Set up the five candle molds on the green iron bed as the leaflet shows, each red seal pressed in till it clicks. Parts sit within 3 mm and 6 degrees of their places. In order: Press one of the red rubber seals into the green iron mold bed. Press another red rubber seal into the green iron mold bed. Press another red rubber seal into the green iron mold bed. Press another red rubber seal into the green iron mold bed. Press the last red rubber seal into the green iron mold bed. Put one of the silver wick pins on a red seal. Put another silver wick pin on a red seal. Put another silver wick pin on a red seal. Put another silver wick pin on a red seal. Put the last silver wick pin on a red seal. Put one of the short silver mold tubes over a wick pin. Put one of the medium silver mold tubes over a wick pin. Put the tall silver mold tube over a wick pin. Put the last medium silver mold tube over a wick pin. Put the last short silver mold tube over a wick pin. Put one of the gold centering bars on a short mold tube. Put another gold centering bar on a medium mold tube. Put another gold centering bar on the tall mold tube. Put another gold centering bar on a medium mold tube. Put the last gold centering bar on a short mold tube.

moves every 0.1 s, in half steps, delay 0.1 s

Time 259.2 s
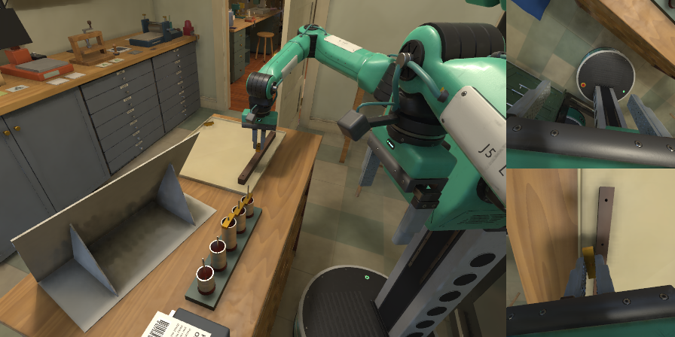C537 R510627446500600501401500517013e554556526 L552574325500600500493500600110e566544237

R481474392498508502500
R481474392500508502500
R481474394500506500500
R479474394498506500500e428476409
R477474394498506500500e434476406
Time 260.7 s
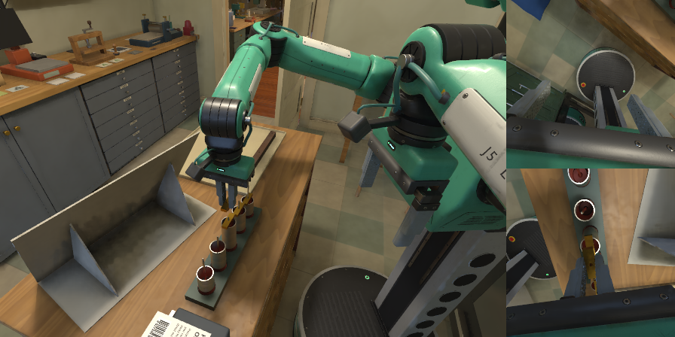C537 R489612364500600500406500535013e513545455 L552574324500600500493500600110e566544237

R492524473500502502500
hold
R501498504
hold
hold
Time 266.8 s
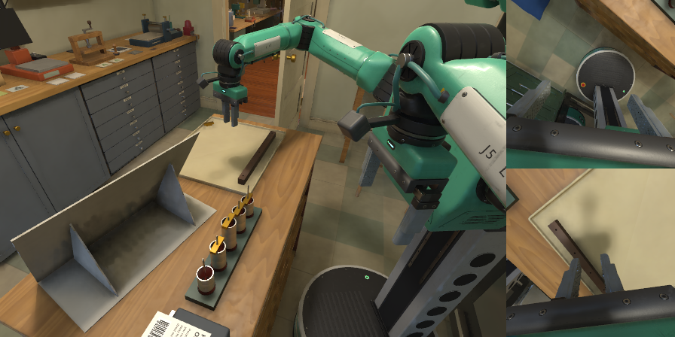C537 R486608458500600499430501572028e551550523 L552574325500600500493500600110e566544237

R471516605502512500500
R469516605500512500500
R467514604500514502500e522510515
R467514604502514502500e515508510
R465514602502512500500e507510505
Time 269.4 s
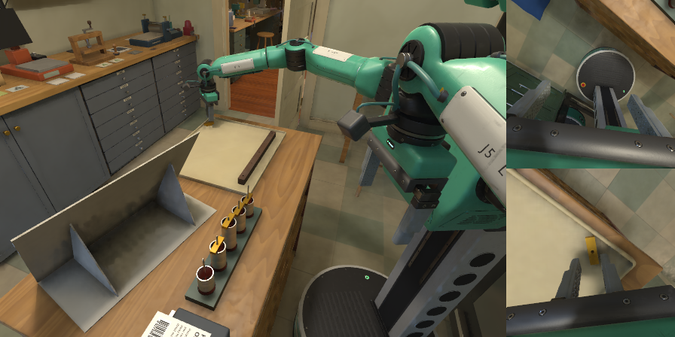C537 R458643535500600500457500590028e549568523 L552574325500600500493500600110e566544237

R502506500
R504516503500502500500
R504520503
R502518500
R502516498
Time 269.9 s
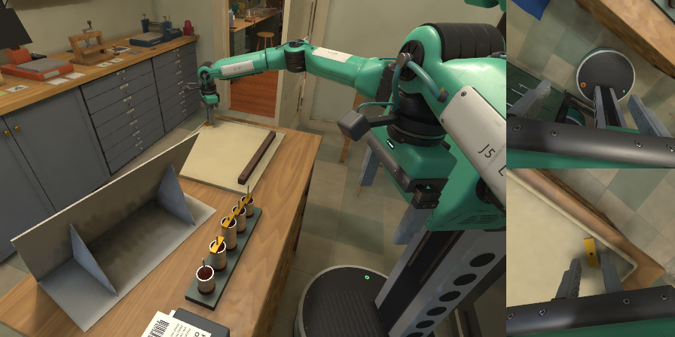C537 R458647536500600500458500591028e548570522 L552574325500600500493500600110e566544237

R503514496
hold
R502500498
hold
hold
R502498498502500500472
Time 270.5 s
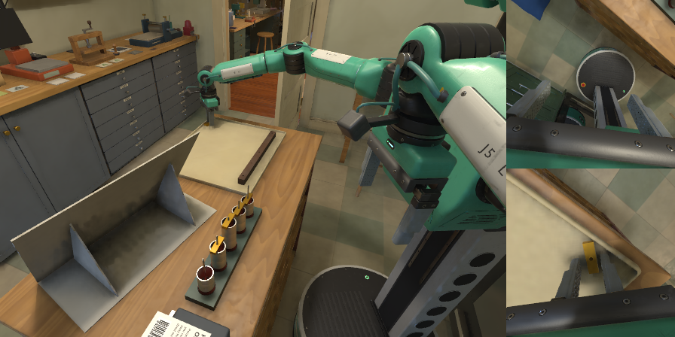C537 R458650536500600500458500591028e548571522 L552574325500600500493500600110e566544237

hold
R502496498500500500500
hold
hold
hold
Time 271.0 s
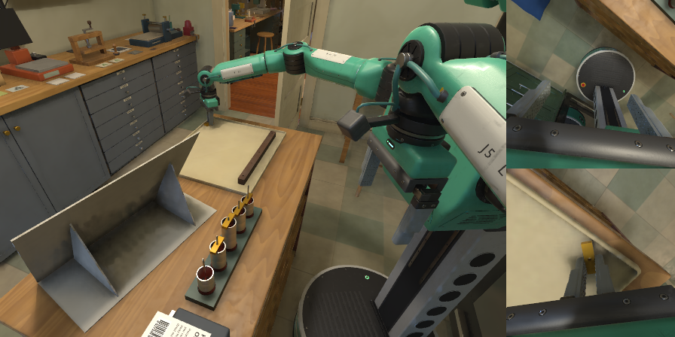C537 R458650536500600500458500591013e547571522 L552574325500600500493500600110e566544237

R505492497
R507462495e502480502 Le498502502
R510430489500498500500e511462508
R522408473500496500500e527460520
R537408455500494500500e540464528
R545420438500492500500
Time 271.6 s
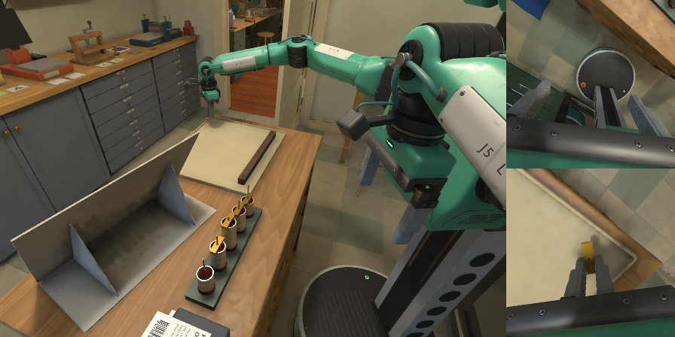C537 R461636532500600500456500590013e555563527 L552574325500600500493500600110e566545237

R549434424500490498500
R550448414498490498500
R550458406498488500500
R548466402498488500500
R545472399500488498500
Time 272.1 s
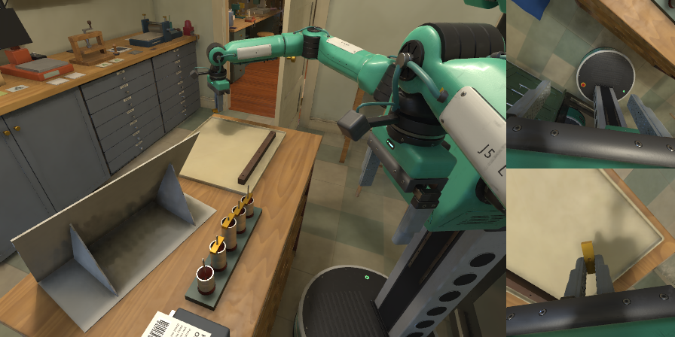C537 R472622513499600500449500586013e564559532 L552574325500600500493500600110e566545237

R539474396500488498500e493486495
R535476392498488498500e483484490
R531476393498488500500e480482487
R527476393500488500500
R526474390500488500500
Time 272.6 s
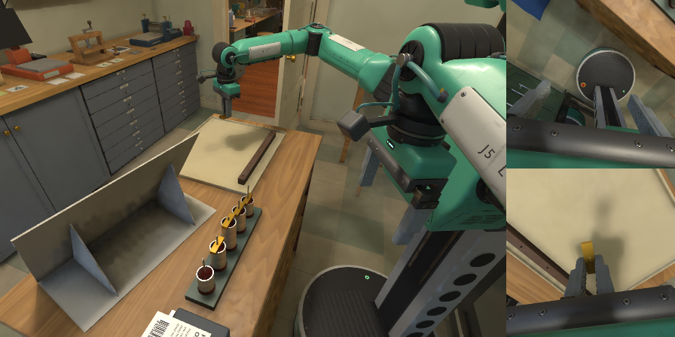C537 R483615483500600500439499579013e561555530 L552574325500600500493500600110e566544237

R521476392498488500500
R519476392498488500500
R517476391498488500500e447474458
R513476393500488500500
R511474391500488500500
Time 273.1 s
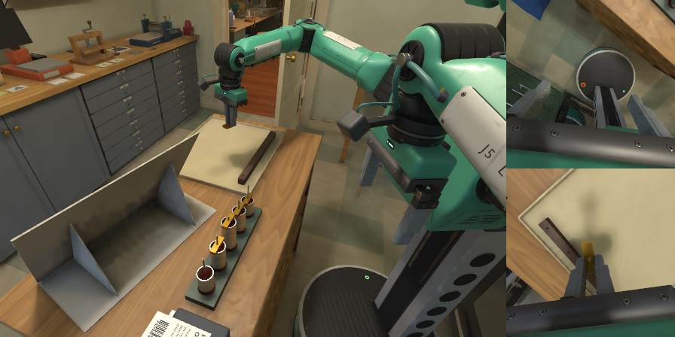C537 R487610457500600500431500572013e552551524 L552574325500600500493500600110e566544237

R509476392500488500500
R507476392498488500500e441472433
R505474390498488500500
R505474392498488500500
R503476393500488500500
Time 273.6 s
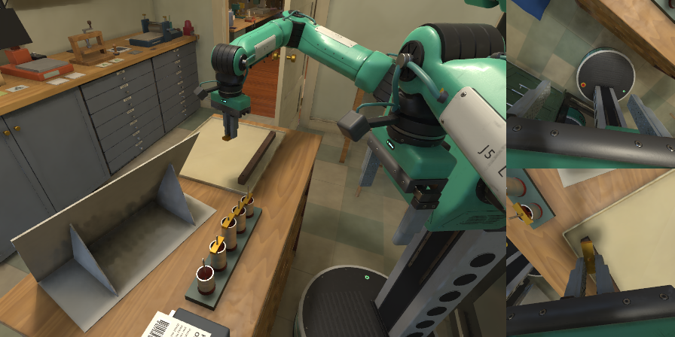C537 R488604428500600500423500564013e536544507 L552574325500600500493500600110e566544237

R501476393500486500500
R499476395500488500500
R497476393498488502500e459480407
R497476393498488502500
R497474395500488500500
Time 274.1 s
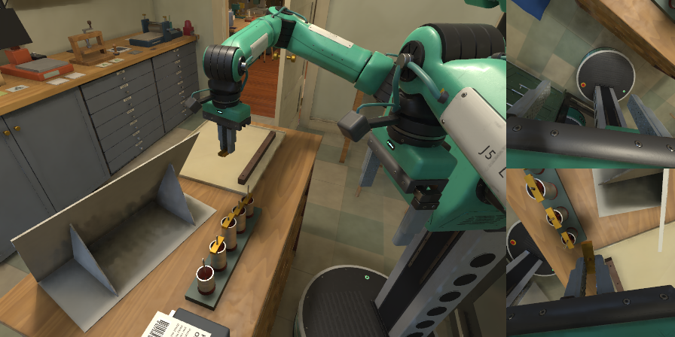C537 R488598399500600500416500555013e523539484 L552574324500600500493500600110e566544237

R495476394500488500500
R493478392498488502500
R491486394498488502500
R491496394500488500500
R490518398500488500500
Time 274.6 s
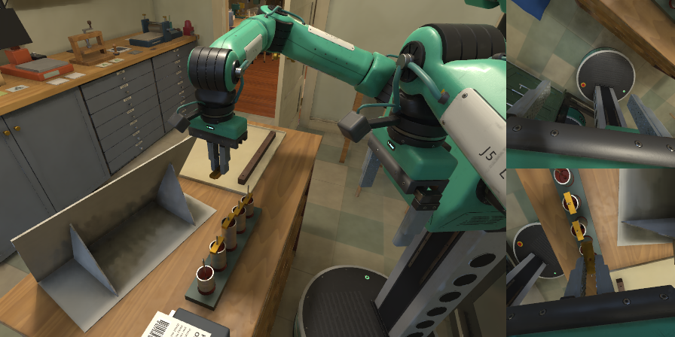C537 R485592367501600500410500544013e515537452 L552574324500600500493500600110e566544237

R489542406498488502500e489526404
R492568428498492502500
R495584451498494502500
R498588473
R499576492500498502500
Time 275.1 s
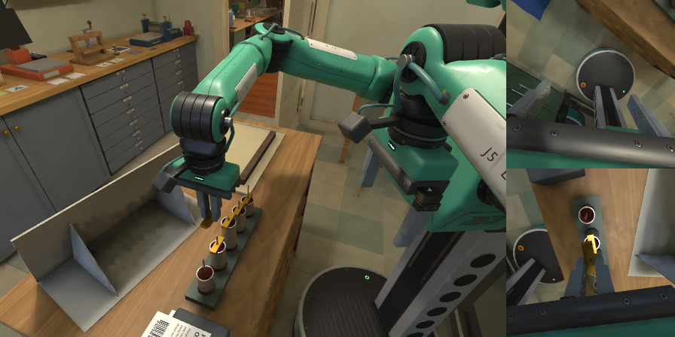C537 R483608346501600500407501536013e513547434 L552574324500600500493500600110e565544237

R500544500
hold
hold
hold
hold
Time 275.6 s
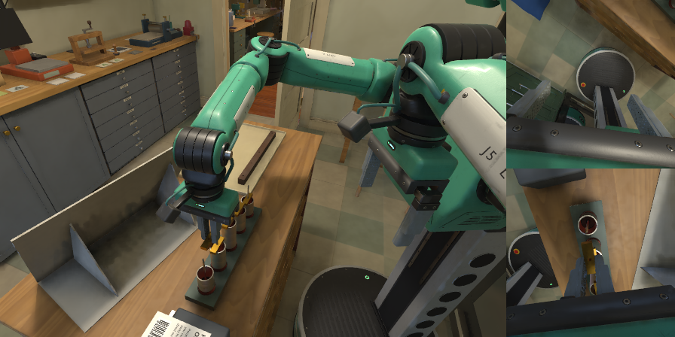C537 R482616345500600500407500536013e512550433 L552574324500600500493500600110e566544237

hold
R501498506
R503498508
hold
R501498504
hold
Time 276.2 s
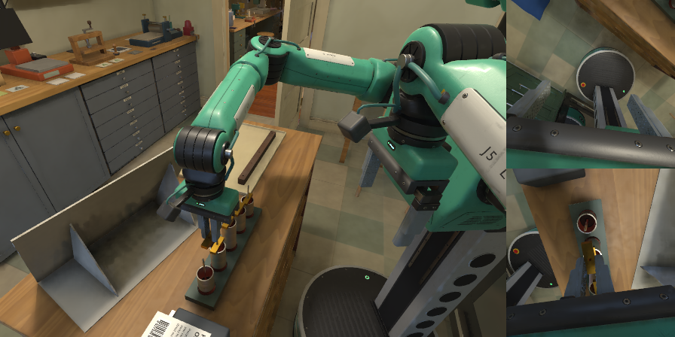C537 R482616346500600500407500536013e512550434 L552574324500600500493500600110e566544237

hold
R498502486
R492504471
R489506464
R490506470
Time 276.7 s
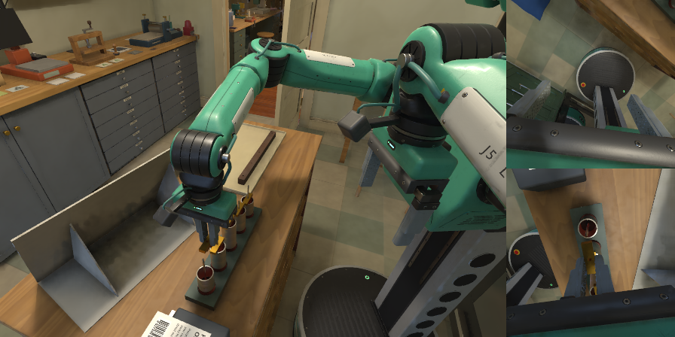C537 R481617343500600500407500536013e512551430 L552574324500600500493500600110e566544237

R496508485
R501512496
R502516502
R501514504
R502508502
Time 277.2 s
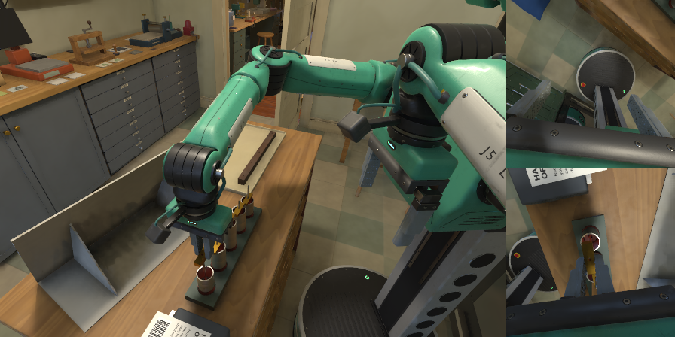C537 R480621338500600500407500536013e513554425 L552574324500600500493500600110e565544237

hold
hold
hold
hold
R501520504
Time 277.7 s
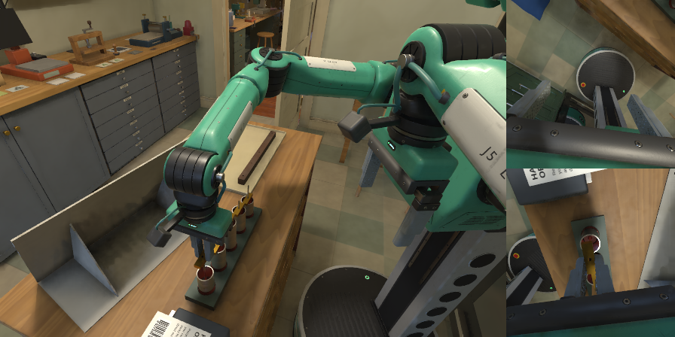C537 R480622338500600500407500536013e513555425 L552574324500600500493500600110e566544237

R501544504
R501554504
R502548502
R502536502
R504522503
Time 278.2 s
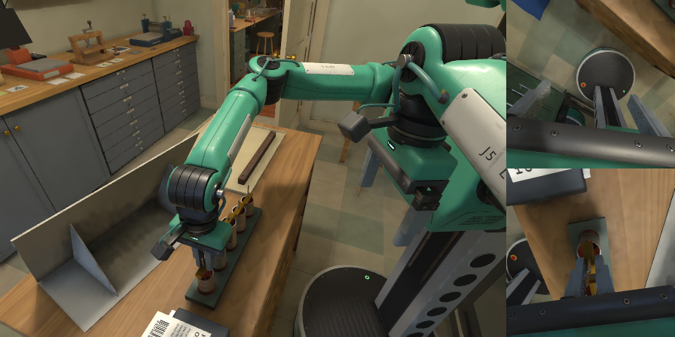C537 R479633339500600500407500536013e512561424 L552574324500600500493500600110e566544237

R504508503
hold
R502502502
hold
R502502502500500500527
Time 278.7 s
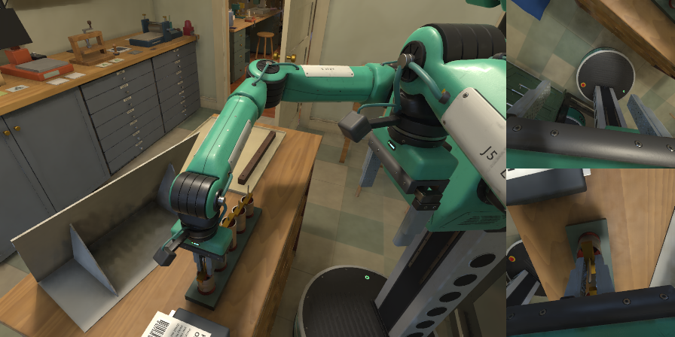C537 R479635339500600500407500536013e512562424 L552574324500600500493500600110e566544237

hold
hold
hold
R504492503
R504466503
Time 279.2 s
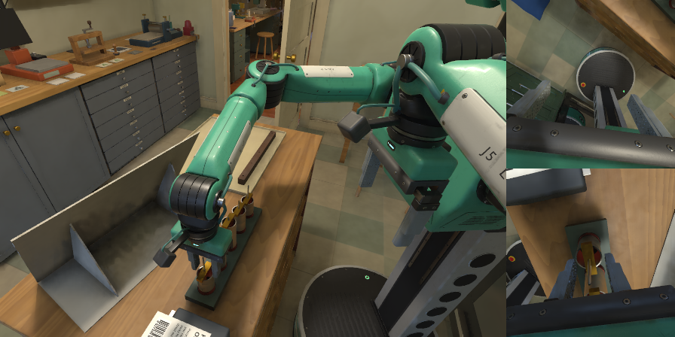C537 R479636339500600500407500536040e512562424 L552574324500600500493500600110e566544237

R502434502
R501408504
R505396511
R509398525
R512406542
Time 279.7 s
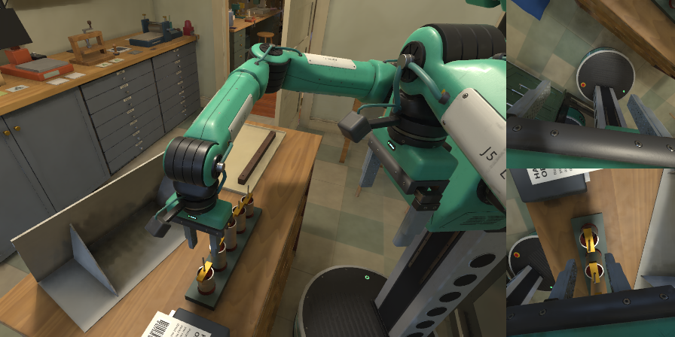C537 R480613341500600500407499536040e513550428 L552574324500600500493500600110e566544237

R517420563e504450561
R521438580e505456577
R523462580
R521480568
R513492540
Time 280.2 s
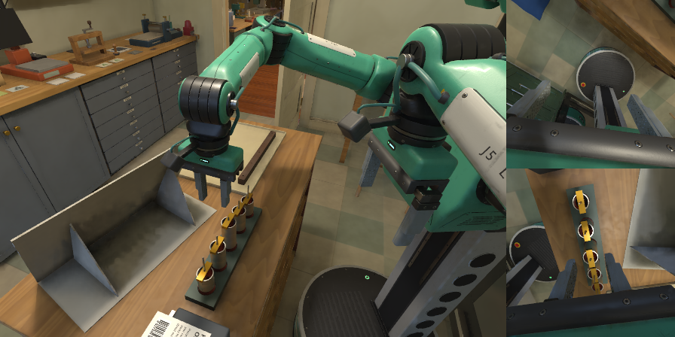C537 R485599359499600500407499536040e514540447 L552574324500600500493500600110e566544237

hold
hold
R502498500
hold
hold
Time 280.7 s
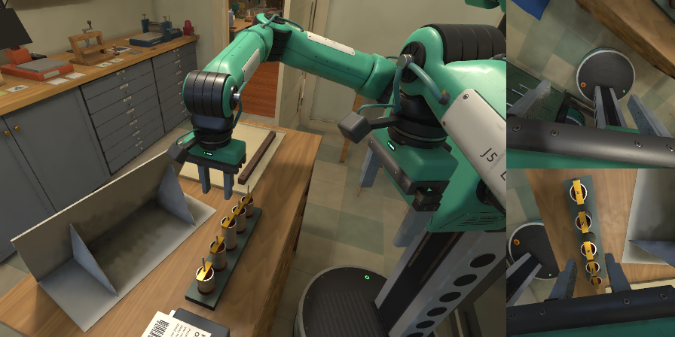C537 R485599360500600500407500536040e514540449 L552574324500600500493500600110e566545237

hold
hold
hold
hold
hold
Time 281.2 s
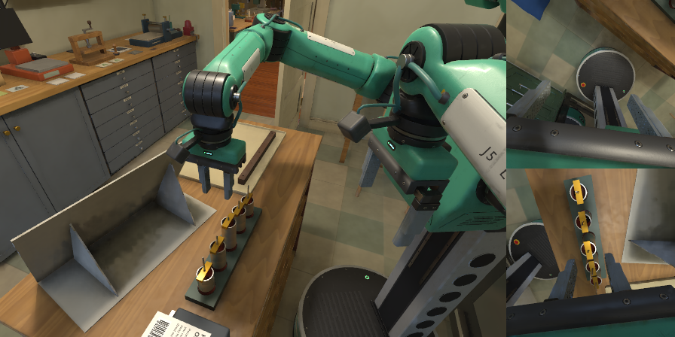C537 R485599360500600500407500536040e514540449 L552574324500600500493500600110e566544237

hold
hold
hold
hold
hold
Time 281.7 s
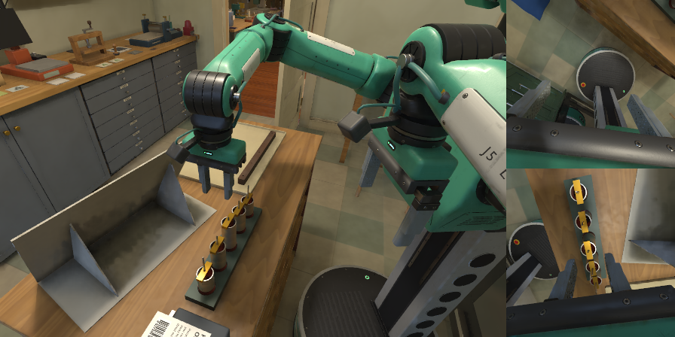C537 R485599360500600500407500536040e514540449 L552574324500600500493500600110e566544237

done
